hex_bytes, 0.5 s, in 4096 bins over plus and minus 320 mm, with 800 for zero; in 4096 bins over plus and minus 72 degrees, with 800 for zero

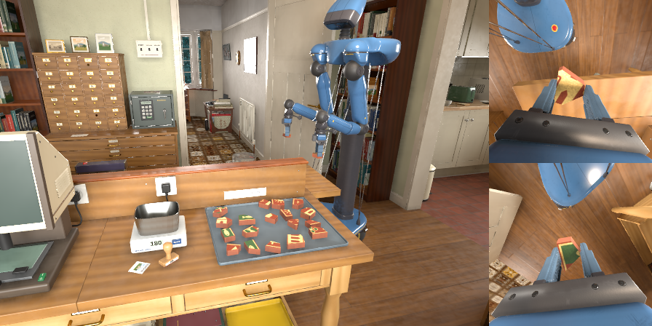R 330 545 2186, 0 100 0, -27 0 -96, 38. L 454 545 1704, 0 100 -1, -3 -1 -100, 51. Base. Camera 642, 0 34 94, 100 0 0

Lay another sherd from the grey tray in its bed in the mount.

800800800800800800FBF8008008008008008008DF84668883B
